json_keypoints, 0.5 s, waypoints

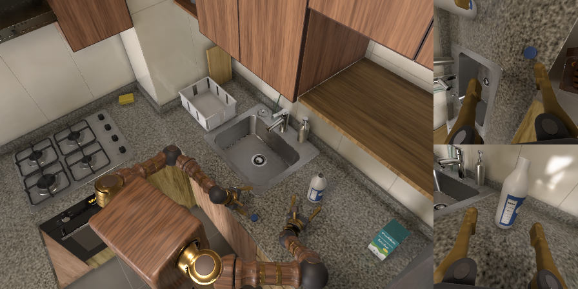R 571 -331 989, 97 12 -20, 12 -99 1, 100. L 424 -112 1004, 55 -25 -79, -83 -27 -49, 100. Camera -112 -517 2272, 44 44 -78, 62 -78 -9
{"right": {"points": [454.3, -344.9, 1013.3, 563.9, -271.4, 988.8, 578.3, -390.6, 989.6]}, "left": {"points": [357.4, -82.2, 1099.7, 374.2, -128.1, 974.8, 473.5, -96.1, 1034.0]}}

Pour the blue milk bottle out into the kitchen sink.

{"right": {"points": [463.5, -355.1, 1007.5, 574.9, -282.1, 991.1, 588.4, -401.3, 991.3]}, "left": {"points": [371.6, -103.2, 1077.8, 369.9, -179.9, 973.1, 448.2, -119.7, 974.4]}}
